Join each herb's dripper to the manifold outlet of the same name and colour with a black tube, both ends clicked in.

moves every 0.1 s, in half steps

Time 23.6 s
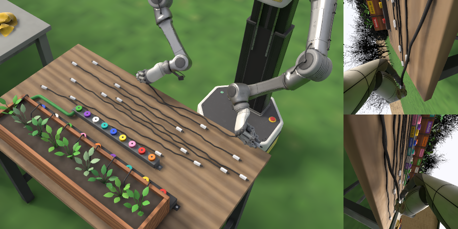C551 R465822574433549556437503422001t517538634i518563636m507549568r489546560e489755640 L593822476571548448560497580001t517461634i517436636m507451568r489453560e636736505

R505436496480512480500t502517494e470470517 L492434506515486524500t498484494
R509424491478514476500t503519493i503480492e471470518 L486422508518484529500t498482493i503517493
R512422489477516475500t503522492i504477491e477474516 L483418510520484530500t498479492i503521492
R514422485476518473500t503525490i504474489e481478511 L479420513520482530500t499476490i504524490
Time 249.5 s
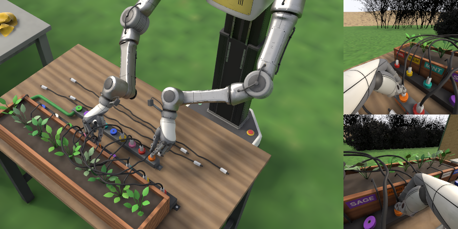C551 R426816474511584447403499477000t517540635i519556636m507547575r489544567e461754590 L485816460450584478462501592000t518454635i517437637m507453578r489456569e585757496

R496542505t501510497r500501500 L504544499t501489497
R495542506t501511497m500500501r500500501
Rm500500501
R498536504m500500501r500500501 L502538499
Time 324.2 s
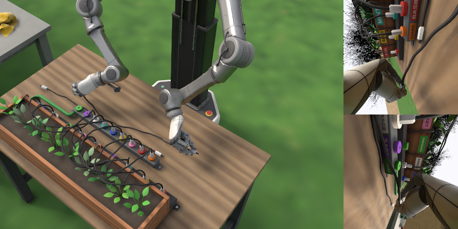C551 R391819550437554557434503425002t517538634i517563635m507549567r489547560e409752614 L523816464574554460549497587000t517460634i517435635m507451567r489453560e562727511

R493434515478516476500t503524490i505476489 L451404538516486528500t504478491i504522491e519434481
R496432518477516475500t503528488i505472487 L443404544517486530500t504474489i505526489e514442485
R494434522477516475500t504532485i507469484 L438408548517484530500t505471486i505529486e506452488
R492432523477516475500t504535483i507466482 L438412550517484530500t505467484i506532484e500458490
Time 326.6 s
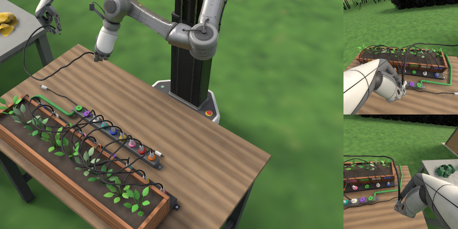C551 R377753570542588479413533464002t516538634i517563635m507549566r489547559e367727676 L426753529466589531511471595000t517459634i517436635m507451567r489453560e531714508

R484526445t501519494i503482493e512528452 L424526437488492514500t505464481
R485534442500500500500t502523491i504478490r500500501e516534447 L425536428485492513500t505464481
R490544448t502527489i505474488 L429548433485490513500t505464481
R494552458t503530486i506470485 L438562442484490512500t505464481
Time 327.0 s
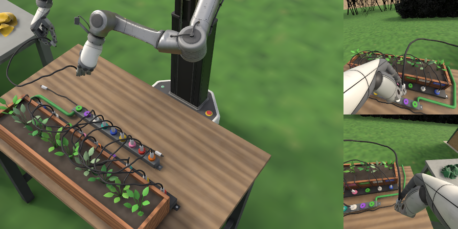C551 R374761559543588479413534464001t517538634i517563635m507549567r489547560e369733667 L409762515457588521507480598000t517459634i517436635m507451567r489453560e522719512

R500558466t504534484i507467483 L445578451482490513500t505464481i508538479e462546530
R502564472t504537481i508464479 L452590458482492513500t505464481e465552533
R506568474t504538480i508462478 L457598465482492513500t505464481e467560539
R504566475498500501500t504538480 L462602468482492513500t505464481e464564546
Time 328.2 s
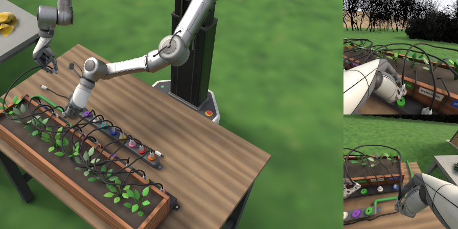C551 R372788547543588478413533463001t517539634i520563635m507549567r489547559e377745658 L391807500441580494495504600000t517459634i517436635m507451567r489453560e506746534

Rt501517494 Lt502482493i503521491m500499499
Rt501518494m500500501 Lt502485495i502519493
Rt501518494i501481492r500500501 Lt502484494i503518493
Rt502518493 Lt502483494m500501501r500500501
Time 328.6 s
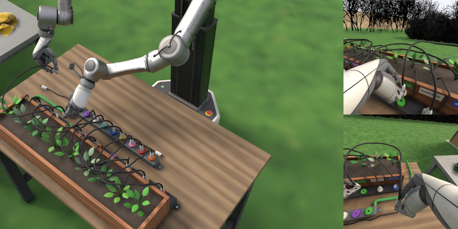C551 R372788547543588478413533463002t516538634i517563635m507549567r489547560e377745658 L391807500441580493495505600001t517460634i517436635m507450566r489453559e506746534

Rt502518493i502482492 L506498498
R504498499t502519493
Rt502519494 L506498498
Rt502518494i503482493
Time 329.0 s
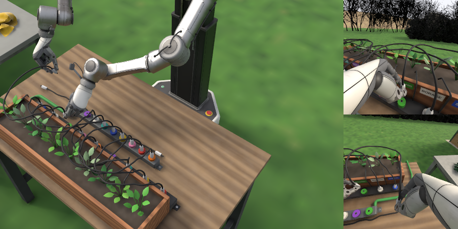C551 R372788547543588478413533463002t516538634i517563635m507549567r489547560e377745657 L392807499441580493495505600000t517460634i517436635m507452567r489453560e506746534

Rt502518494
Rt502518493
Rt502518494
Rt501518494
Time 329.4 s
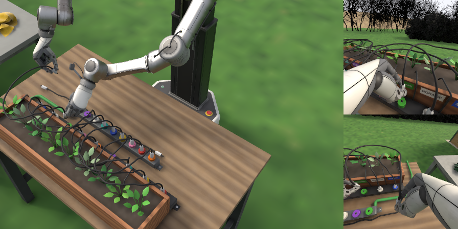C551 R372788547543588478413533463002t516538634i517563635m507549567r489547560e377745657 L392807499441580493495505600000t517460634i517436635m507452567r489453560e506746534

Rt501518494
Rt501518494
Rt501518494
Rt501518494
Rt501518494
Rt501518494 L503500500
Rt501518494 L503518500501500494500
Rt501518494 L500538500500500490500
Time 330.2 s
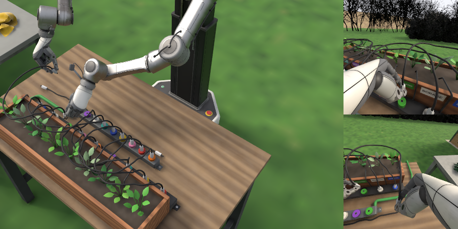C551 R372788547543588478413533463002t516538634i517563635m507549567r489547560e377745657 L392809499442581494495504600000t517460634i517436635m507452567r489453560e506747534

Rt501518494 L498544501500500493500
Rt501518494 L501540502t503479492i504522491
Rt501518494 L504530502t503480492i504521491
R506496501t501518494 L506522501t502483494i503518493
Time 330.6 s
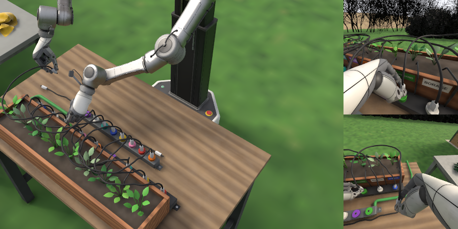C551 R372788547543588478413533463002t516538634i517563635m507549567r489547560e377745657 L391817499445583494495505600000t517460634i517436635m507452567r489453560e502750540

Rt501518494 L504516502500500500500t502483494
Rt501518494 L506514501t502483494
Rt501518494
Rt501518494 L503506500t503479492i504522491
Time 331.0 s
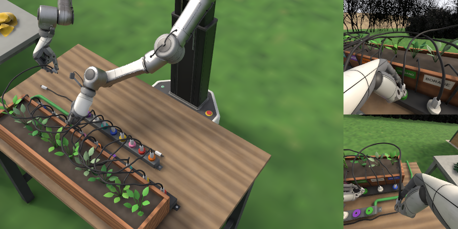C551 R372788547543588478413533463002t516538634i517563635m507549567r489547560e377745657 L392820499445583494495505600000t517460634i517436635m507452567r489453560e501751542

Rt501518494 Lt503475490i505526489
Rt501518494 Lt504471487i506529486
Rt501518494 Lt504467484i506532483
Rt501518494 Lt505465482i508535481
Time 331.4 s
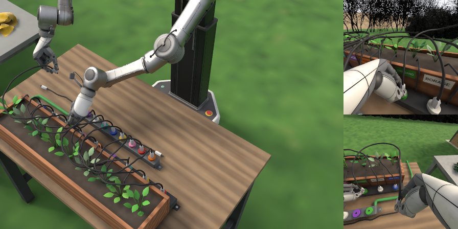C551 R372788547543588478413533463002t516538634i517563635m507549567r489547560e377745657 L391820499445583494495505600000t517460634i517436635m507452567r489453560e501751542

Rt501518494 Lt505463481i508537479
Rt501518494 L503504500t505465482i507536480
Rt501518494 L506510501497500500500t504466483i507534481e487500509
Rt501518494 L506514501494500499500t504467484i507534482
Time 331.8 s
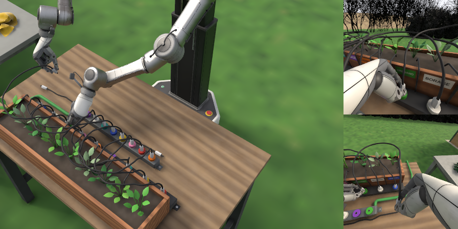C551 R372788547543588478413533463002t516538634i517563635m507549567r489547560e377745657 L391821499445583493496505600000t517459633i517436635m507452567r489453560e501751542

Rt501518494 L506516501494500499500t504468485i506533483
Rt501518494 L504518499t504469485
Rt501518494 Lt504469485i506532483
Rt501518494 L506516498499498498500t504468484i506531484
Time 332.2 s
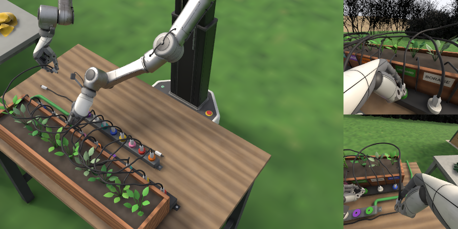C551 R373787547543588478413533463002t516538634i517563635m507549567r489547560e377745657 L392822500445583491496508600000t517459633i518436635m507452567r489453560e500751543

Rt501518494 Lt504468484
Rt501518494 Lt504468485
Rt501518494 Lt503469485
Rt501518494 Lt503469485i506531485
Rt501518494 Lt503469485
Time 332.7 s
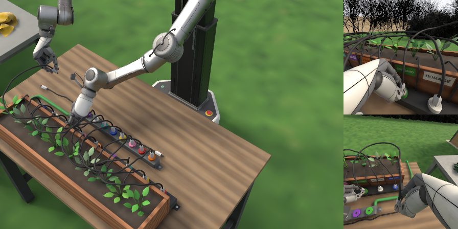C551 R372788547543588478413533463002t516538634i517563635m507549567r489547560e377745657 L392822500445583490495509600000t517459633i517436635m507452567r489453560e500752544

Rt501518494 L504506499503500500500t503469485
Rt501518494 L503500500507500500500t503469485
R502498499t501518494 L503496500507500500500t503469485
Rt501518494 L503492500t503469485
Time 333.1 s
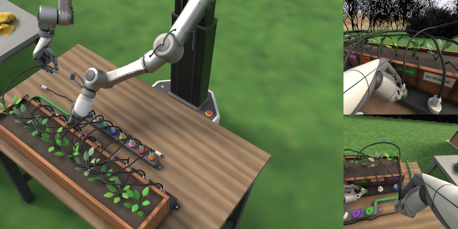C551 R372788547543588478413533463002t516538634i517563635m507549567r489547560e377745657 L392822500445583493495505600000t517459633i517436635m507452567r489453560e500751543

Rt501518494 L503490500t503469485
Rt501518494 Lt503473488i505528487
Rt501518494 Lt503470486i505530485
Rt501518494 Lt503469485i506531484
Rt501518494 Lt503468485
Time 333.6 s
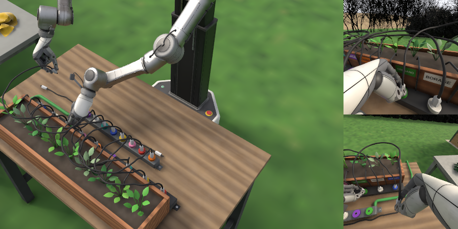C551 R372788547543588478413533463002t516538634i517563635m507549567r489547560e377745658 L391822500445583493495505600000t517459634i517436635m507452567r489453560e501751542

Rt501518494 Lt503468485
Rt501518494 Lt503468485
Rt501518494 Lt503468485
Rt501518494 L504496502t503468485
Rt501518494 Lt503468485
Rt501518494 Lt503468485i506531485
Rt501518494 Lt503468485
Rt501518494 Lt503469485
Rt501518494 Lt503469485
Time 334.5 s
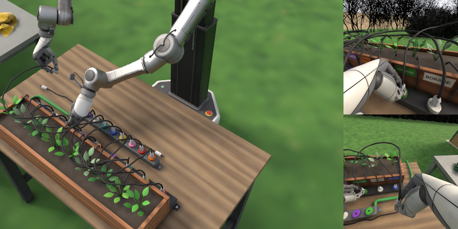C551 R372788547543588478413533463002t516538634i517563635m507549567r489547560e377745658 L391822500445583493495505600000t517459634i517436635m507452567r489453560e500751542

Rt501518494 Lt503469485
Rt501518494 Lt503469485
Rt501518494 Lt503469485
Rt501518494 Lt501480492i503520492
Rt501518494 Lt500497499i500504499
Rt501518494 Lt500501500i500499500
Rt501518494
Rt501518494 Lt500500499
Rt501518494 Lt500501500i500500499
Rt501518494 Lt499504500i500497500
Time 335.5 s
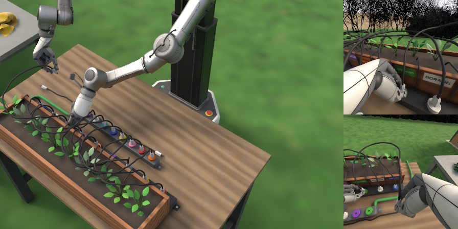C551 R372788547543588478413533463002t516538634i517563635m507549567r489547560e377745658 L391822500445583493495505600003t517462633i517433635m507452567r489453560e500751542

Rt501518494 Lt499508500i500495500m500500502r500502504
Rt501518494 Lt499506500i500495500m500501507r500503507
Rt501518494 Li499498500r500503507
Rt501518494 Li500501500m499500507r500501506
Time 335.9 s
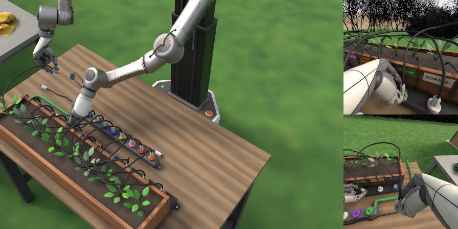C551 R372788547543588478413533463002t516538634i517563635m507549567r489547560e377745657 L391822500445583493495505600012t516468634i516428635m507453573r489456566e500751542

Rt501518494 L503496500i500502500r500501504
Rt501518494 L506492501m500499504r500500503
Rt501518494 L508488501
Rt501518494 L514480502m500500502
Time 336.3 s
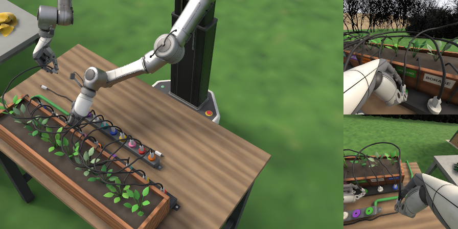C551 R372788547543588478413533463002t516538634i517563635m507549567r489547560e377745657 L392821500445583493495505600012t515469634i517429635m507452578r489456571e501751541

Rt501518494 L525464504
Rt501518494 L538446505m500501501
Rt501518494 L549428506m500501501e559478445
Rt501518494 L557416508e564470441
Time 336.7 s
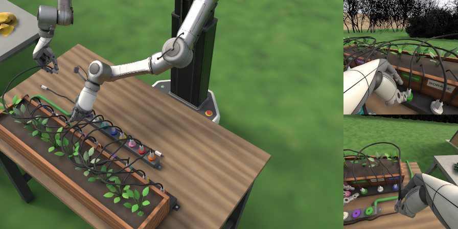C551 R372788547543588478413533463002t516538634i517563635m507549567r489547560e377745657 L399811501445583493495505600011t515469634i517429635m507453579r489456571e511749532

R504498499t501518494 L562410507m500500501e566468445
R511504495500502503500t501518494 L566414506e566472452
R527514483498506504500t501518494 L574426503e570474457
R545528467498510507500t501518494 L582442500e575478463
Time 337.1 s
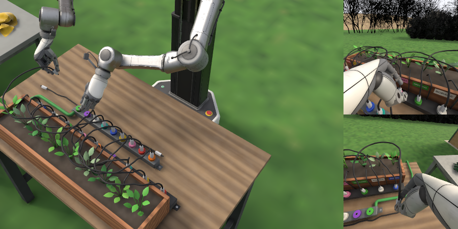C551 R374789545541588477412532465002t516538634i517563635m507549567r489547560e379746656 L412793502445583493495505600011t515469634i517430635m507453580r489456571e526743522

R565540453494512509500t501518494 L589458497e582480470
R572546445494516512500t501519493 L591470496e581482476
R570544449492518513500t501522492i504478491 L579476497
R559536459492522516500t501520493i504480492 L560484498
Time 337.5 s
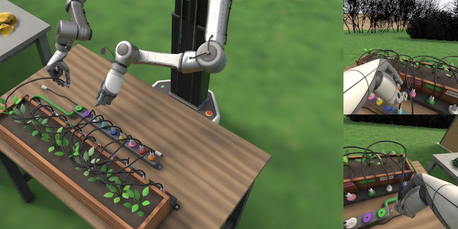C551 R387798535532590470407524473001t516538634i517563635m507549567r489547560e388755646 L429786501445583493495505600011t515469634i517429635m507453580r489456571e543739516

R544526473490526517500t502524490i505476489 L532488499502500499500
R533518484490530520500t502528488i505472487 L511496502
R526516488488530521500t501524490i504476489
R525514487488530521500t502527488i505472486
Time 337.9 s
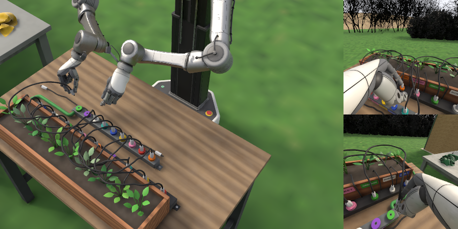C551 R393803529513590459401510492001t517539634i518563635m507549567r489547560e400763640 L433785500445583494495504600011t515469634i517429635m507453580r489456571e547738516

R528514487490530520500t503531486i506469484e547520466 L501498502
R525512490490526517500t503531486i504468483
R519508491491520514500t502527488i504472486
R511504495494514509500t501520493i504480492m500500499r500500499
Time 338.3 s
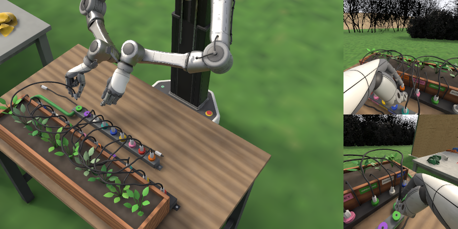C551 R398806526494588452401498510001t517539634i517562635m507549567r489547560e408767634 L434785500445583494495504600011t515469634i517429635m507453580r489456571e547738515

Rt501517494i503482493
Rt501517494
Rt501518494m500500501
Rt501518494r500500501
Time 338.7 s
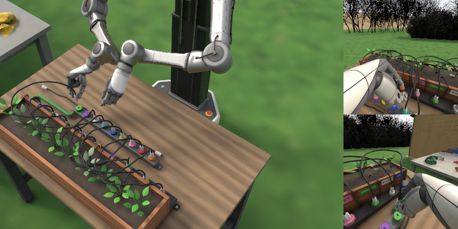C551 R398806526491587452401496513001t517538634i517563635m507549567r489547559e410767633 L433785500445583494495504600011t515469634i517429635m507453580r489456571e547738515

Rt501518494
Rt501518494
R499498506t501518494 L499498506
Rt501518494
Rt501518494
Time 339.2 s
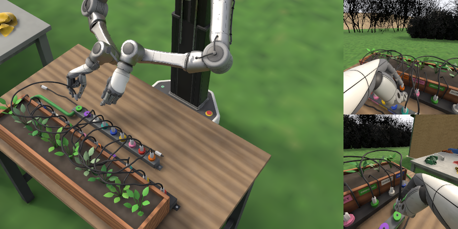C551 R398806526491587452401497513002t516538634i517563635m507549567r489547560e410767633 L433785501445583494495504600011t515469634i517429635m507453580r489456571e547739516

Rt501518494 L500498503
Rt501518494
Rt501518494
R501502502t501518494
R498520501500500503500t501518494
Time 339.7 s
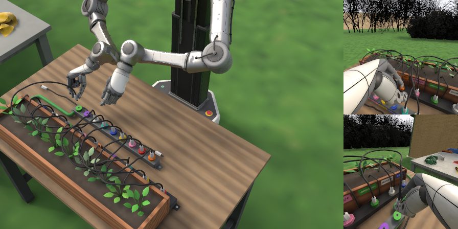C551 R398807526491587452401496513002t516538634i517563635m507549567r489547560e410767633 L433785501445583494495504600011t515469634i517429635m507453580r489456571e547739516

R498542501t501518494
R500548503t501518494
R501542502t502520493i504480492
R501532502t502520493e505500496
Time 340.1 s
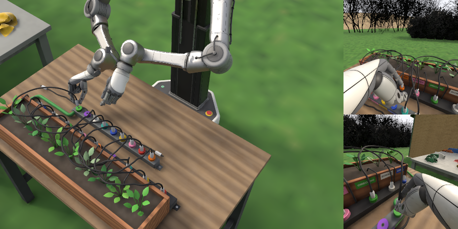C551 R397816526490587452401495513001t517538634i519563635m507549568r489547560e413769634 L433785501445583494495504600011t515469634i517429635m507453580r489456571e547739516

R501524502t501518494i502482493
R500518503t501518493
R501514504t502518493
R501514504t502522491i504478490
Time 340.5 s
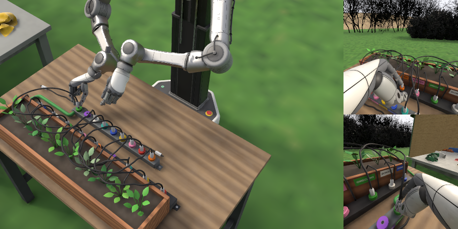C551 R398819526489587451401495513001t517539634i517563635m507549568r489547560e413769634 L433785501445583494495504600011t515469634i517429635m507453580r489456571e547738516

Rt502526490i505474488
Rt503530487i506471485
Rt504533484i507468483
Rt504537482i507465481
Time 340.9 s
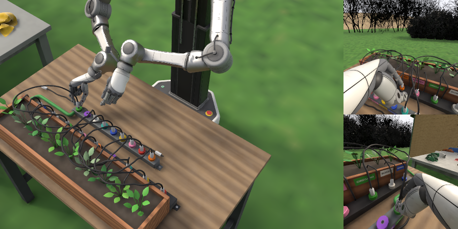C551 R398819526489587451401495513001t517539634i517562634m507549568r489547560e413770634 L433785501445583494495504600011t515469634i517429635m507453580r489456571e546739516

Rt505538480i508464479
Rt505538481
R500508503t505538481
R500500503t505538481
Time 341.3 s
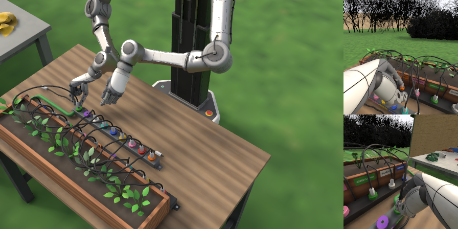C551 R398819526490587451401495513000t517539634i517562634m507549568r489547560e413770634 L433785501445583494495504600011t515469634i517429635m507453580r489456571e547739516

R500492503t505538480
R500490503t505538480
R501492504t504535483i507467482
R502498506t502527488i505473487m500500499r500500499
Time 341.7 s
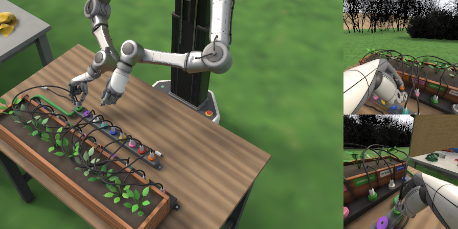C551 R397818526490587452401495513001t517539634i517562635m507549568r489547560e413770634 L433785501445583494495504600011t515469634i517429635m507453580r489456571e547739516

R504504505t501519493i503481492r500500498
R501510502t501517494i503483493r500500499
R500512500t501518494
R500508503t501518494r500500501
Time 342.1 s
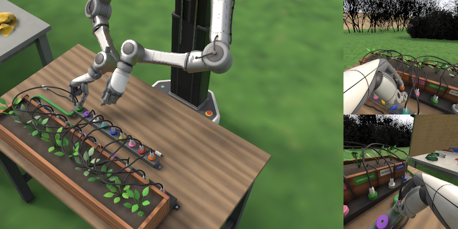C551 R398820526490587451401495513001t516538634i518562635m507549567r489547559e414770634 L433785501445583494495504600011t515469634i517429635m507453580r489456571e547738516

R500506503t502522492i504479491m499500501
Rt502527489i504475488
Rt503530487i503471486
Rt504535484i502467482
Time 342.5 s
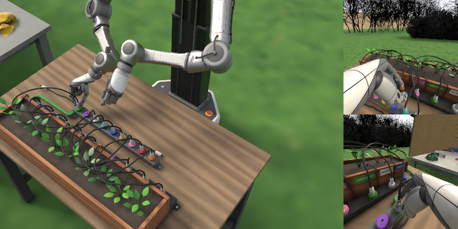C551 R398820526490587451401495513001t517539634i519562635m507549568r489547560e414770634 L433785501445583494495504600011t515469634i517429635m507453580r489456571e547739516

Rt505537482i505465480
Rt505538480i506463478
R498506504501500502500t505536481i507465480
R500512503501500504500t505535483i507466482
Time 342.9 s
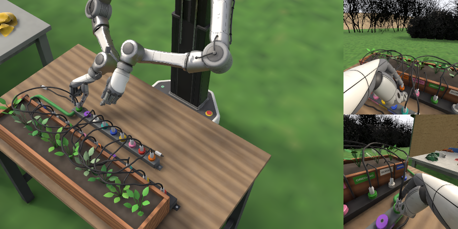C551 R398820526489587452401495513000t517539634i517562635m507549568r489547560e414770634 L433785501445583494495504600011t515469634i517429635m507453580r489456571e547739516

R500516503502500506500t504533484i506467482
R498518504501500504500t504533485i507467483
R498520504t504532485i506468483
R495518504501500502500t504532485
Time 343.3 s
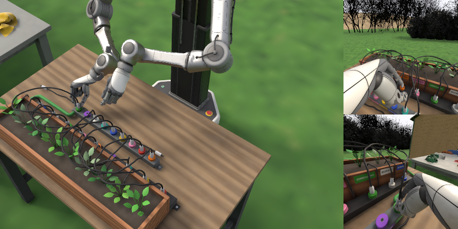C551 R398821526487586451401492512000t517539634i518563635m507549568r489547560e415770633 L434785501445583494495504600011t515469634i517429635m507453580r489456571e547739516

Rt504533485i506469484
Rt504532485
Rt504532485
R498512504t502520492i503480492
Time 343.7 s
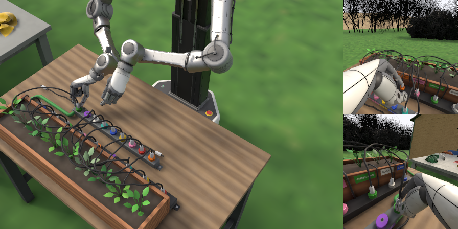C551 R398821526486586451401491512000t517540634i517563635m507549568r489547560e415770633 L433785501445583494495504600011t515469634i517429635m507453580r489456571e546739516

R500504503500500500500t500504499i500496499
R498500501t500499500i501500500e496494495
R498498501i501500500
R498494501t500499500i500500499
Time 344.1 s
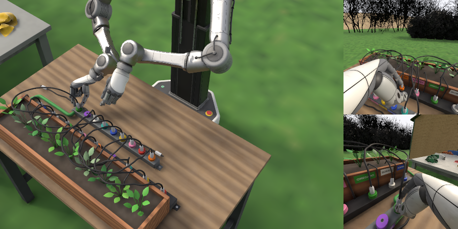C551 R398821526486586451401491512004t516537634i518565635m507549568r489547560e414770633 L433785501445583494495504600011t515469634i517429635m507453580r489456571e546738516

R500482500496500495500i500500499
R499472498493500490500t500498500i500503500
R497468500492500489500t500498499i500503500
R497474500495500489500
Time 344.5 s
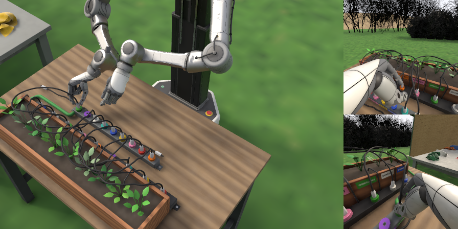C551 R398816525492585448401498512007t516535633i518568635m507549568r489547560e413770635 L433785501445583494495504600011t515469634i517429635m507453580r489456571e547738516

Rt499497500m500498504r500498505
Ri499500501m500496506
Rm500499505r500499506
Rm500500504r500499506
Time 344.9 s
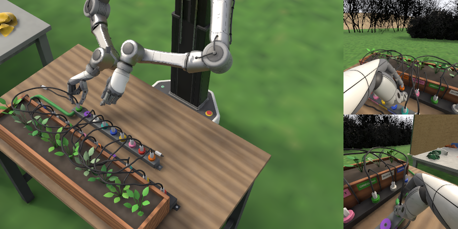C551 R397815525493585447401500512009t516533634i517569636m507546573r489545566e412769635 L433785501445583494495504600011t515469634i517429635m507453580r489456571e547738516

Rt500500501m500500503
Rt500499501i500498500m500500507r500498504
R500498507t500503501i500494500
R503498510t501505500i501493500
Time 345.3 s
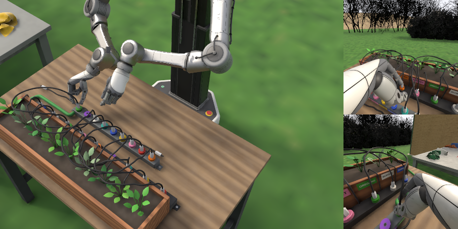C551 R398815525493585448401500512006t516534635i517565636m507546580r489543571e412769635 L433785501445583494495504600011t515469634i517429635m507453580r489456571e547738516

R501500509t501506500i501493500m500501501
Rt501506500i501493500
Rt501505500i501493499
Rt501505500i501492498
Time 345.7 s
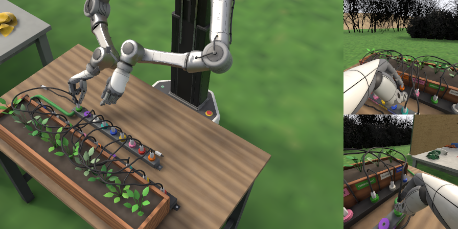C551 R398815526493585447401500512000t517540635i518559637m507547580r489543571e412770636 L433785501445583494495504600011t515469634i517429635m507453580r489456571e547738516

Rt501506500i501492498
R501500502t501505498i501493498
R500506503t502521492i504476491m500500497r500501498
R500512503t505536482i508461480r501500497
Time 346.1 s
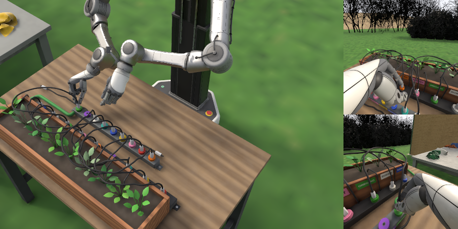C551 R398815526493585447401500512000t517541635i518557636m507547579r489544570e412770636 L433785501445583494495504600011t515469634i517429635m507453580r489456571e547738516

R500514503t505536483m500500496r501500497
R500516503t504531486i506469484m500500497r500500497
R500516503t503525490i505474489m500500497r500500497
R500516503t502520493i504480492m500500497r500501497
